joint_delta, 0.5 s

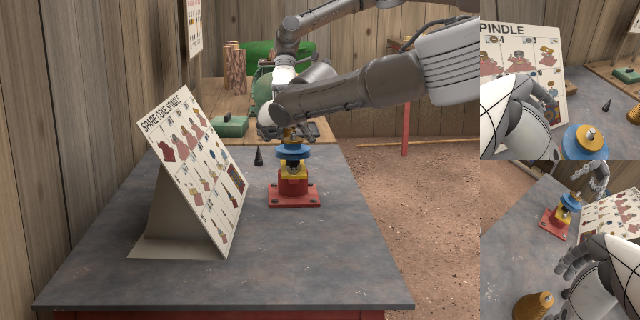R joints 71 77 -85 86 136 -55 -77, 614 -411 128, 0 0 -100, 16 99 0, 60, tips 12 13 134, 25 89 135, 6 89 136, -11 43 71. L joints 67 48 -79 88 -77 19 -148, 632 -23 173, -23 -67 -71, -94 33 0, 72, tips 9 9 133, 16 -111 134, 6 -47 80, -11 -44 72. Torso joints 715. Base. Camera 665 1177 474, 6 -96 -29, -100 -5 -3

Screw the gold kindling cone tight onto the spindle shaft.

R481488504489497509489499t500500500i500500500m500500500r500500500 L502487486497481486520501t500500500i500499500m500500500r500500499 B500500500
